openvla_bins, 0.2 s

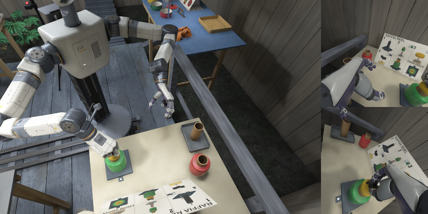R -214 192 748, -2 60 80, 91 35 -24, 13, tips 15 32 124, 24 59 126, 7 60 125, -10 43 57, -22 41 51. L -11 23 828, -43 88 18, -83 -47 31, 76, tips 15 -1 124, 23 -92 125, 6 -92 125, -10 -40 66, -22 -39 59. Camera 906, 4 -60 -80

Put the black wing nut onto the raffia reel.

128 130 131 128 128 128 0 128 128 128 128 128 128 128 128 128 128 128 128 128 128 128 128 128 128 128 128 128 203 128 128 128 128 128 128 128 128 128 128 128 128 128 128 128
